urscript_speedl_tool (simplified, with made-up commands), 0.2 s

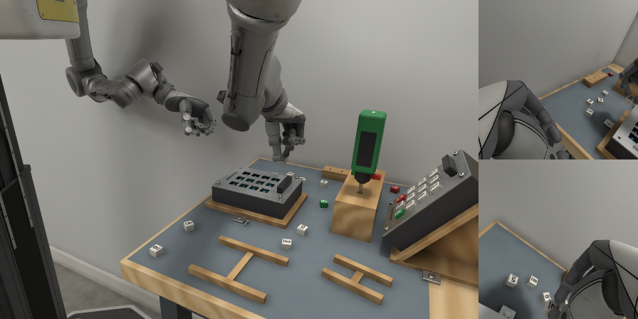R 106 262 686, 13 99 2, 57 -9 82, 2, tips 18 38 123, 19 64 124, 7 48 70, -11 45 63. L -96 250 819, 32 69 -65, -85 -9 -52, 3, tips 17 -36 122, 18 -65 124, 7 -47 81, -11 -44 71. Base. Camera 1230, 0 36 93, 100 -1 0

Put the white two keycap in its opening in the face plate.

right: speedl(in_tool([-0.027, -0.226, -0.008, 0.08, -0.12, -0.08]), a=5)
right: rq_move(254)
right: set_thumb([0.000, 0.000, 0.000])
right: set_index([0.000, 0.000, 0.000])
right: set_middle([0.000, 0.000, 0.000])
right: set_ring([0.000, 0.000, 0.000])
left: speedl(in_tool([0.001, 0.000, 0.001, 0.00, 0.00, 0.00]), a=5)
left: rq_move(246)
left: set_thumb([0.000, 0.000, 0.000])
left: set_index([0.000, 0.000, 0.000])
left: set_middle([0.000, 0.000, 0.000])
left: set_ring([0.000, 0.000, 0.000])
set_base([0.000, 0.000, 0.00])
